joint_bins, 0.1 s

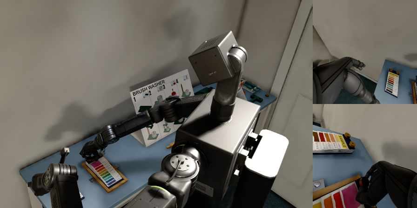R joints 55 15 -87 55 34 -36 49, 617 -54 42, 0 0 -100, 96 26 1, 13, tips 16 21 91, 14 56 92, 5 37 59, -8 35 52, -18 34 47. L joints 91 90 -99 129 -118 49 -85, 461 303 331, 17 -56 -81, -84 -51 18, 81, tips 12 11 103, 20 -89 104, 5 -90 106, -8 -34 55, -18 -33 50. Torso joints 863. Base. Camera -125 761 1157, 37 -72 -58, -86 -51 8

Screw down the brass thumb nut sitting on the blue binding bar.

128 128 128 128 128 128 128 47 124 128 128 131 128 128 128 128 128 128 128 128 128 128 128 128 128 128 128 128 128 128 255 128 128 128 128 128 128 128 128 128 128 128 128 128 128 128 128 128 128 128
